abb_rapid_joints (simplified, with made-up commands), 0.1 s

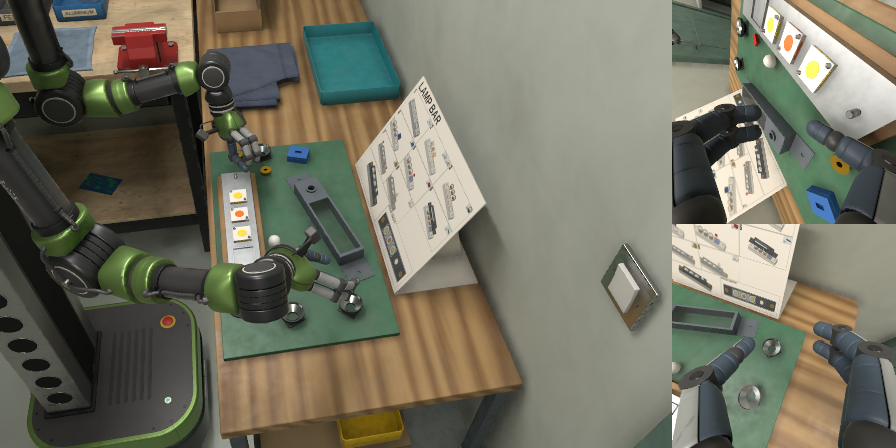R joints 32 10 101 61 -110 33, 590 -328 202, 75 27 -61, 42 -90 12, 64, tips 0 -41 146, 12 40 147, -12 40 147. L joints -2 -8 112 13 -99 -59, 463 84 102, 34 -73 -59, -29 52 -81, 43, tips 0 31 129, 12 -30 130, -12 -30 130. Torso joints 702. Base. Camera 446 -962 1058, 14 65 -74, 98 -18 3
T_ROB_R: MoveAbsJ [31.9,9.9,100.8,61.2,-109.6,33.1], v10, fine, tool0;
T_ROB_R: g_MoveTo 64.2;
T_ROB_R: Set_thumb [0.0,-41.3,145.5];
T_ROB_R: Set_index [11.5,40.0,146.6];
T_ROB_R: Set_middle [-11.5,40.0,146.6];
T_ROB_L: MoveAbsJ [-1.7,-8.1,111.6,13.3,-98.6,-59.0], v10, fine, tool0;
T_ROB_L: g_MoveTo 43.4;
T_ROB_L: Set_thumb [0.0,30.9,129.0];
T_ROB_L: Set_index [11.5,-29.6,130.1];
T_ROB_L: Set_middle [-11.5,-29.7,130.4];
Set_torso [702.2];
Set_base [0.0,0.0,0.0];

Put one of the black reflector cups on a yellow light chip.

T_ROB_R: MoveAbsJ [27.9,14.6,88.6,58.5,-111.0,22.0], v500, fine, tool0;
T_ROB_R: g_MoveTo 64.1;
T_ROB_R: Set_thumb [0.0,-41.3,145.1];
T_ROB_R: Set_index [11.5,40.4,146.6];
T_ROB_R: Set_middle [-11.5,40.4,146.6];
T_ROB_L: MoveAbsJ [7.3,-9.6,110.6,25.0,-102.1,-38.3], v500, fine, tool0;
T_ROB_L: g_MoveTo 43.6;
T_ROB_L: Set_thumb [0.0,31.1,129.1];
T_ROB_L: Set_index [11.5,-29.8,130.0];
T_ROB_L: Set_middle [-11.5,-29.8,130.3];
